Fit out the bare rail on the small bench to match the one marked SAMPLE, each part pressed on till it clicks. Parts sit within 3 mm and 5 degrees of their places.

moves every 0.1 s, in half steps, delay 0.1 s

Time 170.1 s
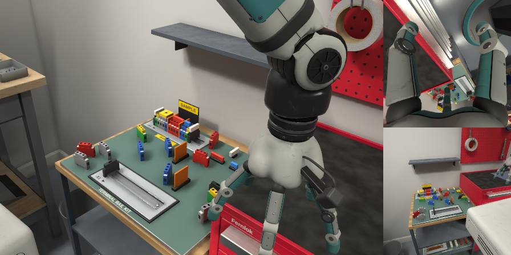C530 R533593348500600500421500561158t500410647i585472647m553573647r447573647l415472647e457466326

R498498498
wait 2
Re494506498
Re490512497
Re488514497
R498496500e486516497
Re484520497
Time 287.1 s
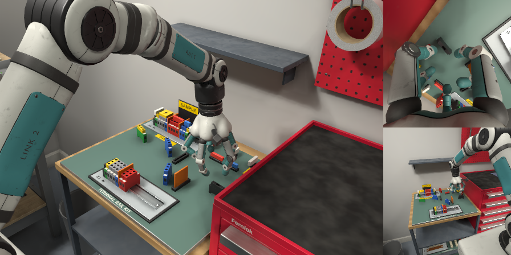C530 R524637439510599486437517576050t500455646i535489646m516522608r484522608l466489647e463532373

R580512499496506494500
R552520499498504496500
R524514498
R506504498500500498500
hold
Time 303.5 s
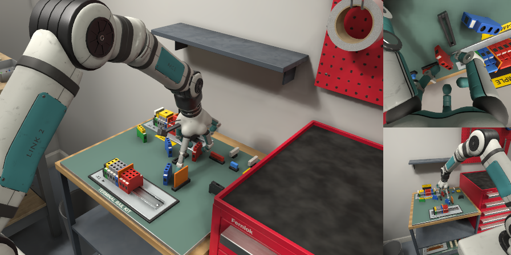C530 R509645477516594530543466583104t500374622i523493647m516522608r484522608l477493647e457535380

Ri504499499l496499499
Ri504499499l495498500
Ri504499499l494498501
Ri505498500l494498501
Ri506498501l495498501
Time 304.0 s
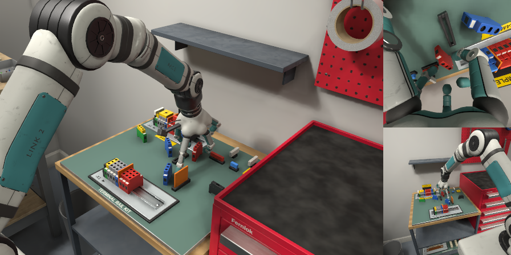C530 R509645477516594530543466583104t500374622i529491646m516522608r484522608l469490646e457535380

Ri505498501
Rl498499500
hold
hold
R500470498t500503503i501500500
R500440498500498500500
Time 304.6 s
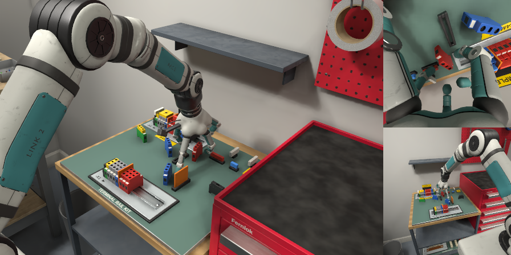C530 R509645477516594530543466583104t500374622i534489647m516522608r484522608l465489647e457535380

R500406498498494500500
R500396496494484498500
R500426498484456493500t500499499
R498474500475426488500
R498514502469410488500
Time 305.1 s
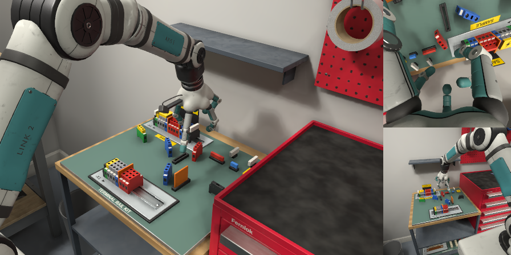C530 R509625477513596526521472593102t500377624i535489647m516522608r484522608l465489647e455531377

R496526502471406490500
R496530502472404494500
R498530500476404496500
R498530500478408501500
R498528500482418503500
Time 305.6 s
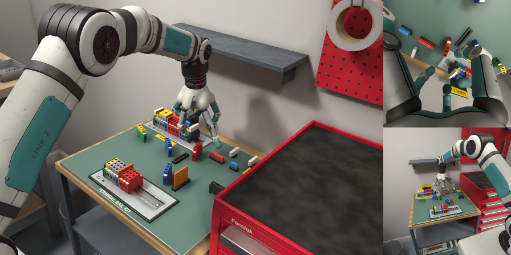C530 R508632477505599510446494584102t500377624i535489647m516522608r484522608l465489647e459539384

R498532500486436503500
R498532498492456503500
R498520498496476502500
hold
hold
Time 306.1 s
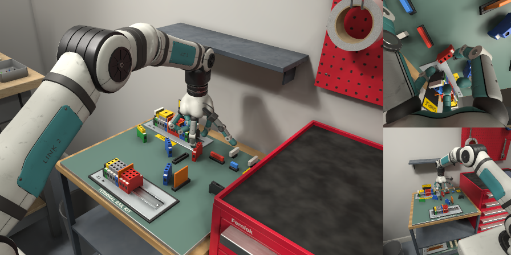C530 R507640478500600500411500546102t500377624i535489647m516522608r484522608l465489647e461548390

hold
hold
R500508498500498500500t500497497
R500518498500496500500
R500524498500496500500
R500520498t500500501
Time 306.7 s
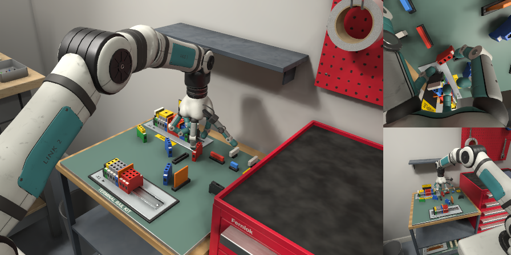C530 R507642478500600500410500544104t500374621i535489647m516522608r484522608l465489647e462550391

hold
R500502498t500501501
Rt500501501
hold
Rt500499500i496501501l504501501
Rt500499499
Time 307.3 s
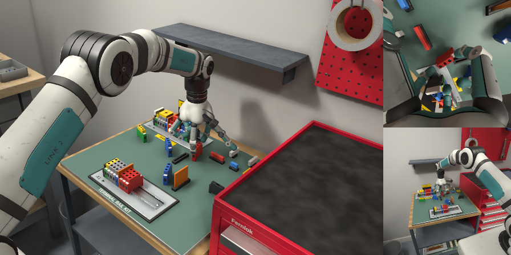C530 R507645478500600500410500544103t500375623i535489647m516522608r484522608l465489647e462551392

Rt500499499i496501501
Rt500500499i496501500l504501501
Ri495502500l504502500
Rt500499499i495502500l505502500
Rt500497497i494502499l506502499
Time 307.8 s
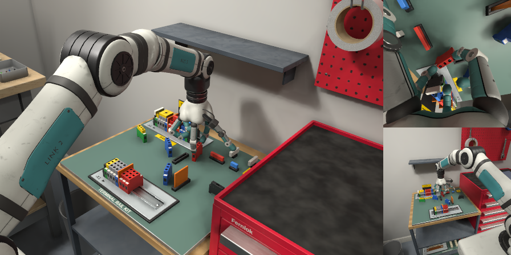C530 R507645478500600500410500544100t500380627i528491648m516522608r484522608l471491648e462551392

Rt500497497i494502499l506502499
Rt500498498i494502498l506502499
Ri493502498l507502498
Ri492501497l508502497
Ri491500497l509501496
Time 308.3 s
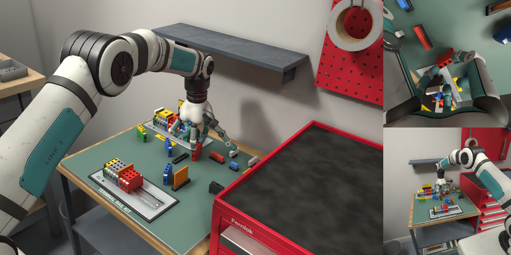C530 R507645478500600500410500544103t500375622i525493648m516522608r484522608l475493648e462551391

Ri490500496l510500496
R498494496i490499496l510499496
R495472492i490499496l510498496
R487448483500502500500
R470426462500506500500
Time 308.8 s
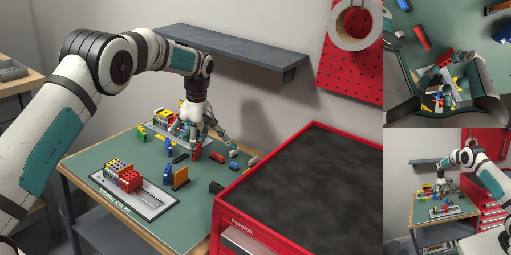C530 R506643477500600500410500544104t500374622i525491648m516522608r484522608l476492648e461549391

R454422443500510500500
R439434424500512500500
R428458413500514502500
R422478407500516502500
R420488404500518500500
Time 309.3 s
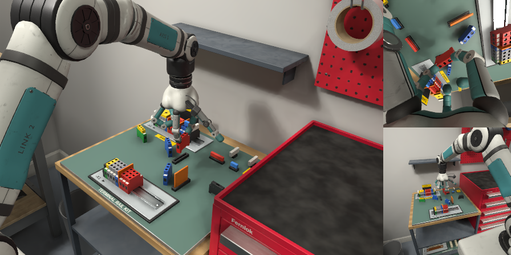C530 R491626459500600501415500553104t500374622i525491648m516522608r484522608l475491648e449524371

R420498404498518500500
R422508407498516502500
R431530419500514502500
R442550436500512502500
R460556463
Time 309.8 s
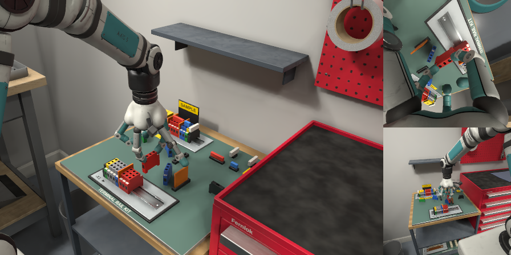C530 R473629438500600501423500564104t500374622i525491648m516522608r484522608l476491648e440514356

R479548487498504500500
R492528497
hold
R500498496
hold
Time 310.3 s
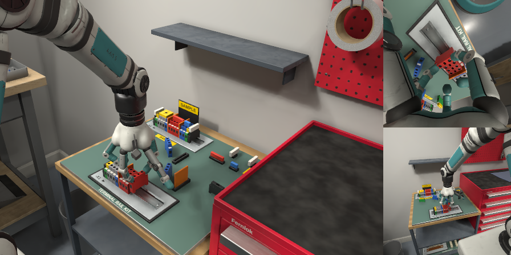C530 R467639433500600500426501567104t500374622i525491648m516522608r484522608l476491648e439514357

hold
hold
hold
R496504504502498502500
R491512507504496504500
R494514506
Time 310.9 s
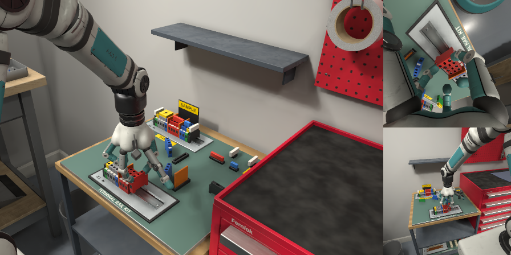C530 R467639433500600500425500567104t500374622i525491648m516522608r484522608l476491648e439515358

R498512500
R500514498
R500516496
R500516498
R500522496i494500498
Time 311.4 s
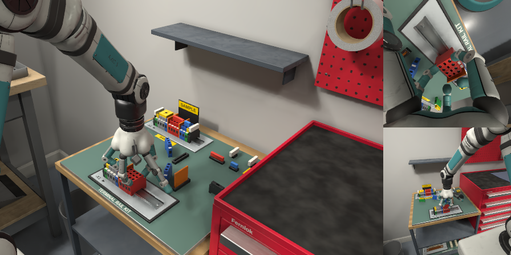C530 R466643434499600501425498566104t500374622i525491647m516522608r484522608l476491647e440516360

R500528498l506500498
R500530496l506500498
R500516496
R500500496
R500490498i496500500
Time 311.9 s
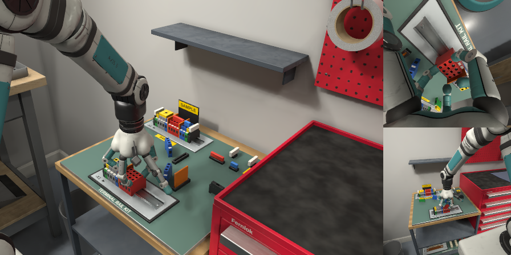C530 R466644434499600501425499566104t500374622i525492646m516522608r484522608l476491646e440516361

R500480496
R504472494
R507470492i495501498
R505482492i498500499
R500492496
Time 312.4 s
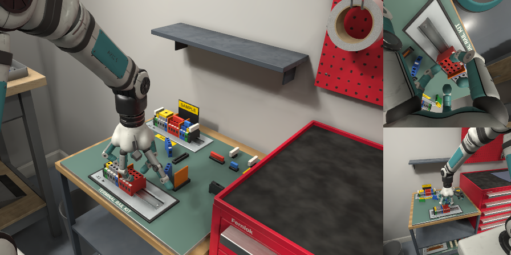C530 R467639434499600501425498566104t500374622i522492646m516522608r484522608l481491645e439514357

hold
hold
hold
Ri504500499l494501500
Rl495502500
Ri504500499l495501500
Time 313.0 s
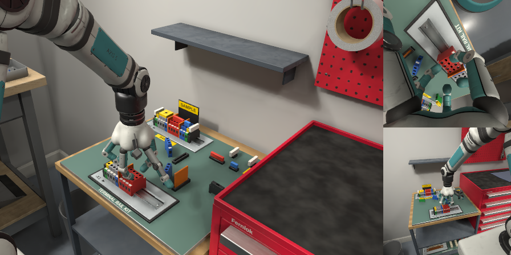C530 R467638434498600501425498566104t500375622i523492645m516522608r484522608l480492645e439514357

Ri506499501l495499500
Ri506498501l495498500
Ri506498501l494498501
Ri506498501l493498501
Ri506498501l493498501
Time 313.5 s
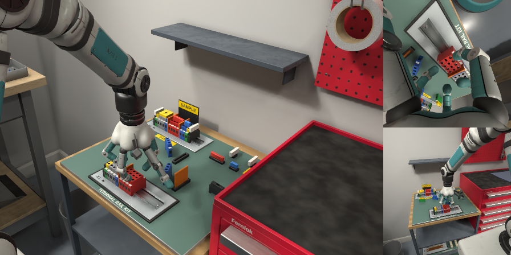C530 R467638434498600501425498566104t500375622i530490646m516522608r484522608l473491645e439514357

Ri506498501l493498501
Ri506498500l493498501
Ri505498500l493498501
hold
R504496498t500502502
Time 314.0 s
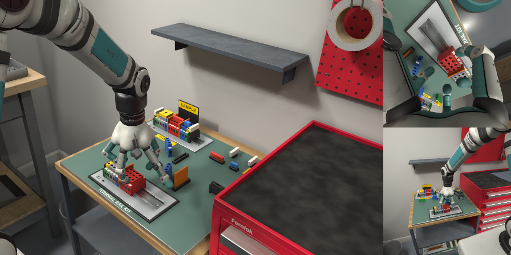C530 R467638434498600501425498566104t500375622i539488646m516522608r484522608l463488647e439514357

R518488503
R537480511
R567482521500502498500
R588492528498502498500
R594500530
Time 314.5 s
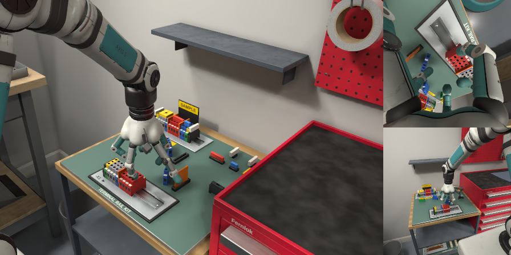C530 R477635437499600501425499566102t500377624i540487647m516522608r484522608l460487647e444517361

R586504528
R565510518500502498500
R543516511
R520510505
R506502500
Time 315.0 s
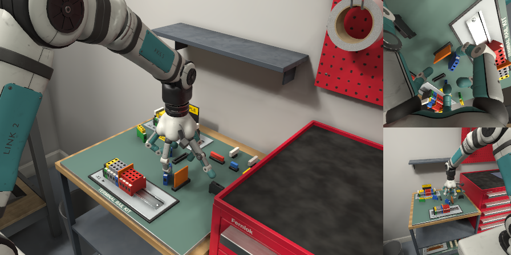C530 R495638444499600500426500567102t500377624i540487647m516522608r484522608l460487647e452523368

hold
hold
hold
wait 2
R500508496t500497497
R500518496
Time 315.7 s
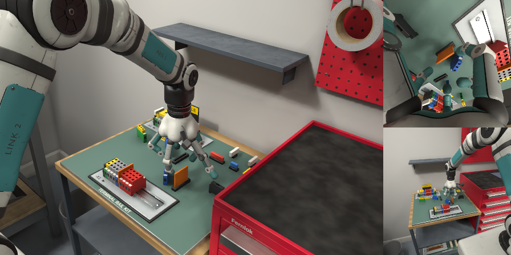C530 R495638444500600500426500567102t500377624i540487647m516522608r484522608l460487647e452523368

R500524498t500498498
R500520498t500501501
R498512496
hold
R500498498t500499499
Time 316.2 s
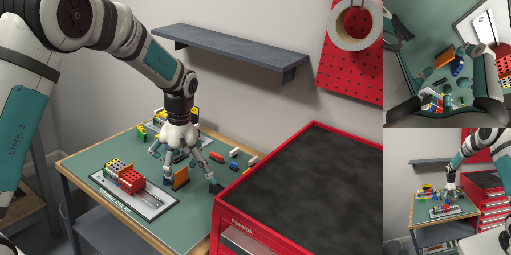C530 R495644444500600500426500567103t500375622i540487647m516522608r484522608l460487647e453524370

Rt500499499
Ri496501501l505501501
Rt500501501
Ri495502501l505502500
Ri494502500l506502499
Rt500499499i494502499l507502499
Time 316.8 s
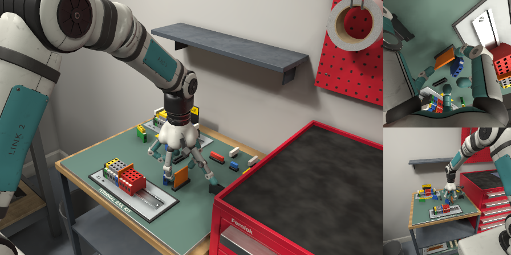C530 R495644444500600500426500567103t500375622i537488648m516522608r484522608l464488648e453524370

Rt500499499i494502499
Ri494502499l505502499
Ri493502498l507502499
Rt500501501i492502498l507502498
Ri491501497l509501497
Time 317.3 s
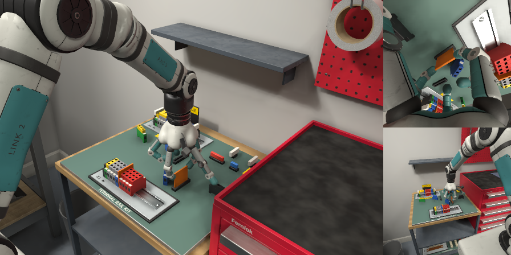C530 R495644444500600500426500567104t500374622i532490648m516522608r484522608l468490647e453524370

Ri490500497l510501497
Rt500499499l510500497
hold
R500496498
R500484498
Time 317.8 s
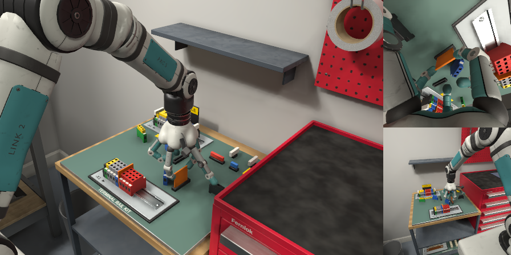C530 R495644444500600500426500567104t500374622i532490647m516522608r484522608l469491647e453524370

R500470498
R496458496
R489454491
R467448482
R444448472
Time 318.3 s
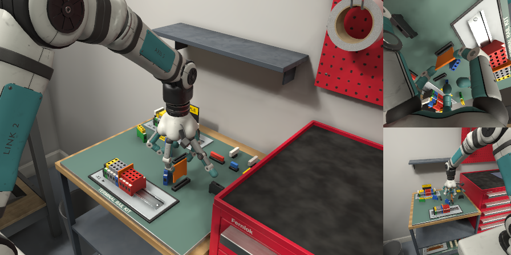C530 R494636443500600500426500567104t500374621i532490647m516522608r484522608l469490648e450522366

R422464463
R413490458
R420516461
R436532470
R459538481
